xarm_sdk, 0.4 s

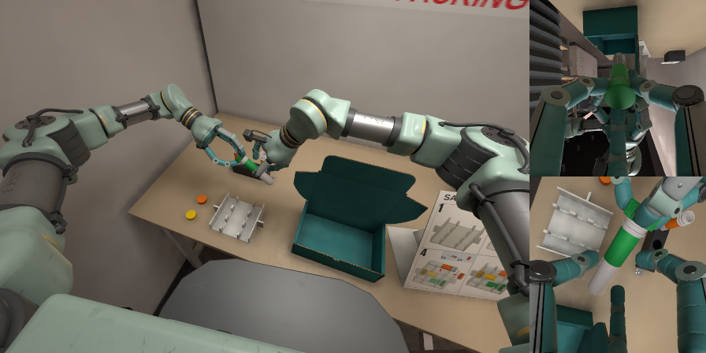R 510 106 220, 13 49 -86, 96 -27 0, 46, tips 0 -32 146, 26 15 146, -26 15 146. L 520 177 233, -24 -83 -50, 91 -2 -41, 29, tips 0 24 146, 18 -10 146, -19 -11 146. Base. Camera 104 17 666, 63 12 -77, 19 -98 0
right.set_servo_cartesian([509.9, 106.4, 219.6, -179.7, -30.4, 74.0])
right.set_gripper_position(274)
right.move_thumb(0.0, -31.6, 146.4)
right.move_index(26.3, 15.3, 146.2)
right.move_middle(-26.5, 15.2, 146.2)
left.set_servo_cartesian([520.4, 177.2, 233.0, -140.6, 49.6, 121.0])
left.set_gripper_position(171)
left.move_thumb(0.0, 24.4, 146.1)
left.move_index(17.9, -9.7, 145.7)
left.move_middle(-19.2, -10.8, 146.0)
base.move(0.0, 0.0, 0.0)

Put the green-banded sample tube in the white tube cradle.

right.set_servo_cartesian([512.6, 115.7, 202.8, -179.9, -30.5, 74.1])
right.set_gripper_position(282)
right.move_thumb(0.0, -32.3, 146.6)
right.move_index(27.4, 15.8, 146.4)
right.move_middle(-27.4, 15.8, 146.4)
left.set_servo_cartesian([520.2, 177.0, 233.4, -140.8, 49.6, 120.9])
left.set_gripper_position(81)
left.move_thumb(0.0, 6.3, 138.1)
left.move_index(8.7, -0.9, 140.7)
left.move_middle(-4.3, 3.3, 136.9)
